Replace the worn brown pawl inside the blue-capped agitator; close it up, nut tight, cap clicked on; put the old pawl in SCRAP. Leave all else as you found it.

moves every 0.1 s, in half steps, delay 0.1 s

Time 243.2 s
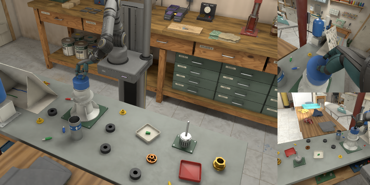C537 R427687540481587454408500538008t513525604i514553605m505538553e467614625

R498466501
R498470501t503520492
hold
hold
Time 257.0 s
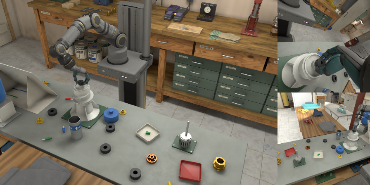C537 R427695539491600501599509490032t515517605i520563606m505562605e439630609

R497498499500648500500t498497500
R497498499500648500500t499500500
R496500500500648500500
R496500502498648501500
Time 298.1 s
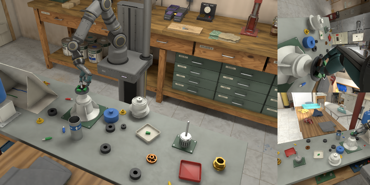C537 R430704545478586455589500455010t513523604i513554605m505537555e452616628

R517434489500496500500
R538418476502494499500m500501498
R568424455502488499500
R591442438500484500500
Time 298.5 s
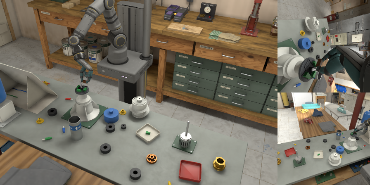C537 R435692542479587455591500458011t513523604i513554605m505538553e458614630

R600478422500480500500
R595512411500478500500
R582548406499478498500
R569572405499478498500
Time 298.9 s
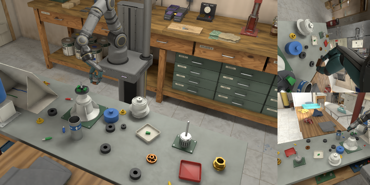C537 R451692528484587453595500469011t513523604i513554605m505538552e455617623

R554590406497480499500
R545602410498480501500
R540608412498482501500
R536612414498482501500
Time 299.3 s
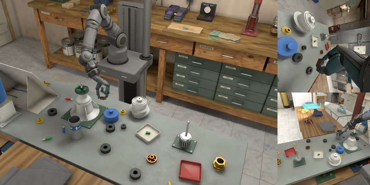C537 R460707513490587451598500480011t513523604i513554605m505538552e446628606

R532614415498482501500
R530614414500482500500
R530614414500482500500
R530612416500482500500
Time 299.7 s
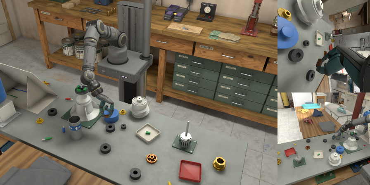C537 R466726498496587451600500491011t513523604i513554605m505538552e445646590

R528608426498484501500
R522602439498486501500
R513586462
R506568482
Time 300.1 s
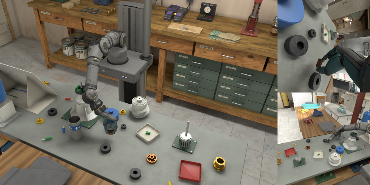C537 R470743487500587451600500499011t513523604i513554605m505538552e450670580

R500540496
hold
hold
R498500501
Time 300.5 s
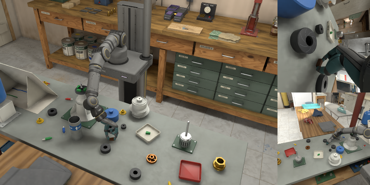C537 R471748487500587450600500500011t513523604i513554605m505538552e451675579

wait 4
R498498501
R498496501
hold
hold
hold
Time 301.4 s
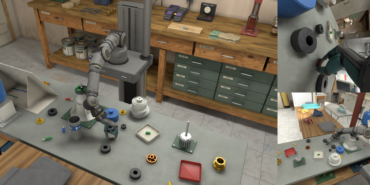C537 R470748486500587450600500500011t513523604i513554605m505538552e451675579

Rt500508498i501492498
R499498503500502500500t500503499i500497499
Rt500499500i500501500
R499494503500500500500t500499500i500501500
R501476502t500498500i500502500
R510456502502500499500t500498500i500502500
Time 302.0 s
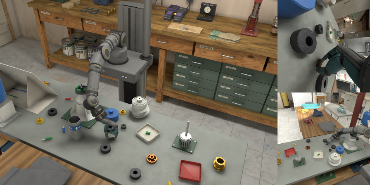C537 R470747487500587450600500499013t513521604i513556605m505538552e451673579

R541446509513508499500t500495500i500506500m500500502
R578450516523514499500t500496500m500499505
R608460520533522497500
R622466523537524496500m500500505
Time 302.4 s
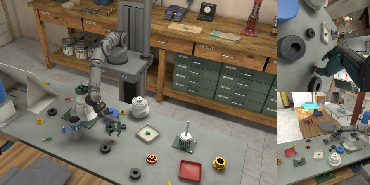C537 R478740488498590457600500494020t512517604i513562605m505537556e456664579

R625472526539526495500m500500505
R627474525541526494500
R627476525540526492500m500500503
R625474524537526491500
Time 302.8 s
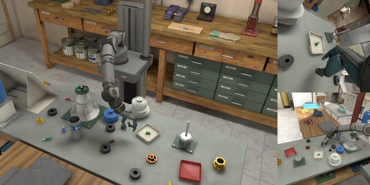C537 R499735493496598479598500480021t512516604i513562605m505537561e468661578

R609478522533522491500m500500501
R587482518527518491500
R555490512517512493500
hold
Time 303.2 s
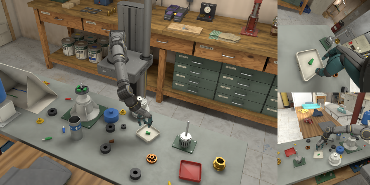C537 R517732497499600498595500468021t512516604i513562605m505537562e477664578

hold
hold
hold
R498522501
R496546502
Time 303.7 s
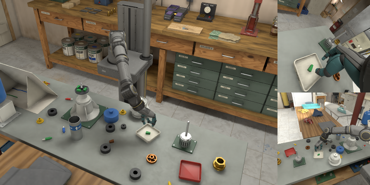C537 R519732497500600500594500466021t512516604i513562605m505537562e477665577

R496564502
R498562501
R498554501
R498544501500500500500
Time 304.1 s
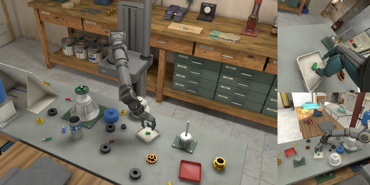C537 R519742498500600500594500466021t512516604i513562605m505537562e478671577

R498530501
hold
hold
hold
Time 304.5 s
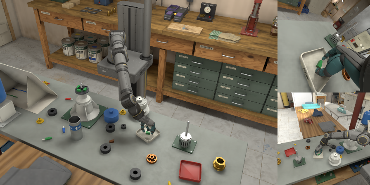C537 R519747498500600500594500466021t512516604i513562605m505537562e478675576

hold
Rt501504500i500495500
hold
Rt500504500i500495500
Rt500503500i500495500
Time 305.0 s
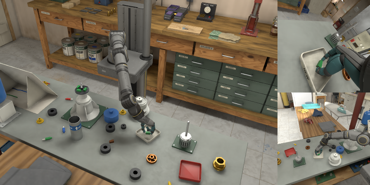C537 R519747498500600500594500466015t513520604i513558605m505537562e478675576

Rt500503500i500495500
Rt500503500i500495500
Rt500501500i500498499
Rt500504499i500495498m500500499
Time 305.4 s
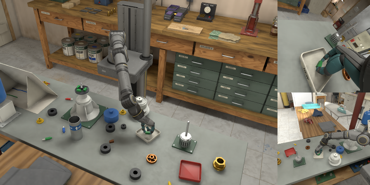C537 R519747498500600500594500466012t513521604i513555606m505537562e478675576

Rt500509498i501491497m500500497
Rt501511497i502490497
Rm500500497
Rm500500497
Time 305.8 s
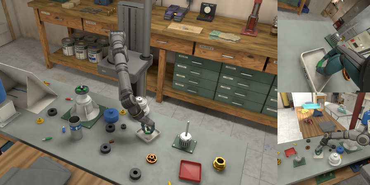C537 R519747498500600500594500466011t513522604i513554605m505537559e478675576

Ri501490497
Rm500500497
hold
hold
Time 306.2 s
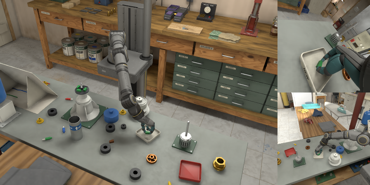C537 R519747498500600500594500466011t513522604i513554605m506537556e478675576

R498478501m500500498
R498454501500502500500
R495420509500518500500
R493396520500536500500m500501498e498356531
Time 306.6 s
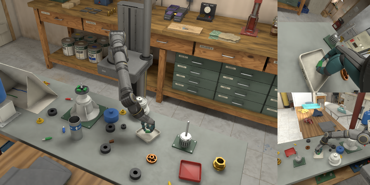C537 R519741498500600500593500464011t513522604i513554605m506537554e477669577

R488382533500560500500e501326556
R483380544500576500500e516328580
R477384549502588499500
R472392553502592499500
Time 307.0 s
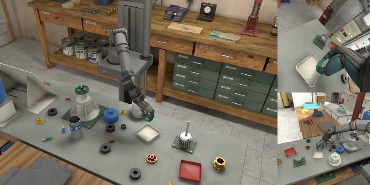C537 R517722503500600500573500431011t513522604i513554605m506538552e479641588

R460402551502592499500
R449414549500592500500
R436428548500592500500
R425440548500594500500
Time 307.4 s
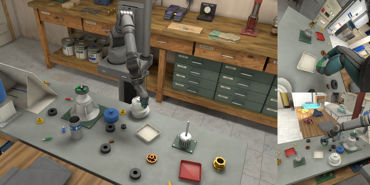C537 R509707512500600500528500404011t513522604i513554605m506538552e488626605

R411450547500594500500
R402460547501594502500
R394468546501594502500e566506555
R386476545502594504500
